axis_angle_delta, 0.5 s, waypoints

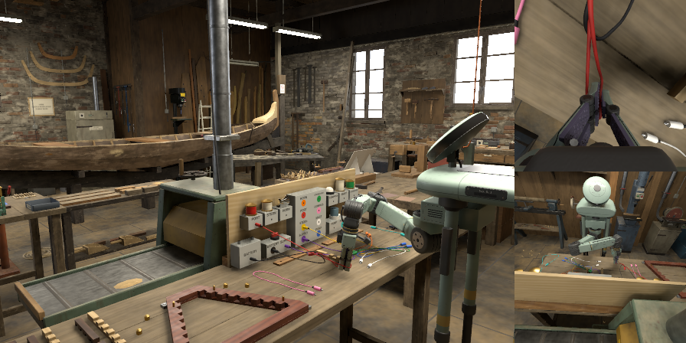R 478 224 45, 10 8 -99, 55 -83 -1, 2. Base. Camera -392 1553 698, 71 -68 -16, -70 -72 -2

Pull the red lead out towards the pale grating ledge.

position: -0.7 -0.5 -0.3; rotation: -0.24 0.08 0.97 3.5; gripper: 0.0
